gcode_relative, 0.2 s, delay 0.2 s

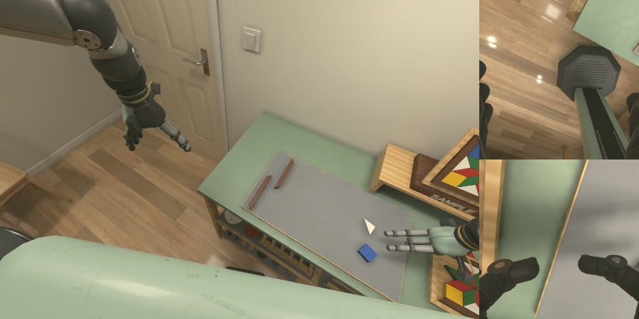R 346 -531 59, 1 6 -100, 4 100 6, 33, tips 0 -26 129, 23 102 129, 0 24 131, -23 100 132. L 426 286 321, 0 0 -100, 0 -100 0, 126, tips 0 76 145, 23 -74 147, 0 -74 147, -23 -74 147. Base. Camera 125 11 732, 57 10 -82, 17 -99 0

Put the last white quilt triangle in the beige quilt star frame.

T1 G91 G1 X18.6 Y38.4 Z-0.2 A-1.1 B0.0 C3.3 S32.9
